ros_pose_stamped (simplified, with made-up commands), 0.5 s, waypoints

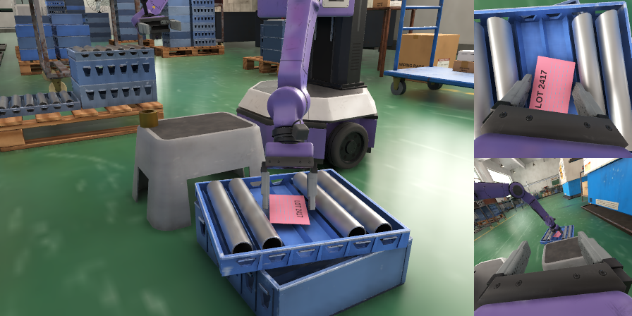R 518 -101 469, 0 100 -7, 100 -1 -8, 94. L 505 581 141, 25 40 -88, 84 -54 0, 82. Camera 928 1144 496, -45 -83 -34, -88 48 -1
right_pose: {position: {x: 0.5179, y: -0.1007, z: 0.4692}, orientation: {x: -0.537, y: -0.496, z: -0.463, w: 0.500}}
right_gripper: {position: 0.0940}
left_pose: {position: {x: 0.5048, y: 0.5807, z: 0.1411}, orientation: {x: -0.851, y: -0.466, z: -0.211, w: 0.117}}
left_gripper: {position: 0.0818}

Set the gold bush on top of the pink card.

right_pose: {position: {x: 0.5178, y: -0.1008, z: 0.4694}, orientation: {x: -0.537, y: -0.496, z: -0.463, w: 0.500}}
left_pose: {position: {x: 0.5069, y: 0.5718, z: 0.1842}, orientation: {x: -0.857, y: -0.454, z: -0.213, w: 0.114}}
